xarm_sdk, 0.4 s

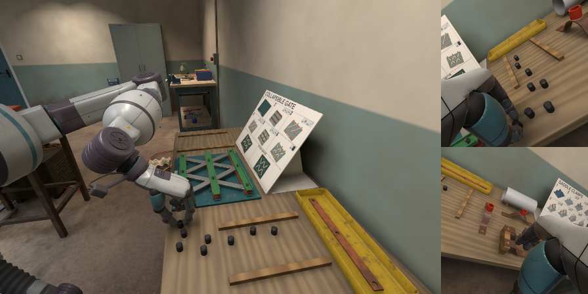R 629 -171 171, 0 0 -100, 100 0 0, 119, tips 21 -14 152, 30 130 154, 6 130 155. L 640 172 18, 7 2 -100, -94 -33 -7, 3, tips 21 -42 153, 24 -76 155, 8 -55 93. Camera 826 -196 424, -16 89 -43, 99 17 -2
right.set_servo_cartesian([629.2, -170.9, 171.4, -180.0, 0.0, 90.0])
right.set_gripper_position(850)
right.move_thumb(21.3, -13.6, 151.9)
right.move_index(30.0, 129.6, 153.6)
right.move_middle(5.7, 130.3, 154.5)
left.set_servo_cartesian([640.3, 172.3, 18.3, -175.9, -0.2, -70.9])
left.set_gripper_position(20)
left.move_thumb(21.0, -41.9, 153.2)
left.move_index(23.7, -75.5, 154.7)
left.move_middle(8.2, -54.7, 93.4)

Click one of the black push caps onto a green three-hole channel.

right.set_servo_cartesian([629.0, -171.2, 171.4, -179.9, 0.0, 90.0])
left.set_servo_cartesian([640.1, 172.1, 25.5, -175.9, -0.2, -70.9])
left.set_gripper_position(0)
left.move_thumb(21.6, -51.1, 150.1)
left.move_index(24.8, -66.9, 151.6)
left.move_middle(8.2, -53.7, 89.4)
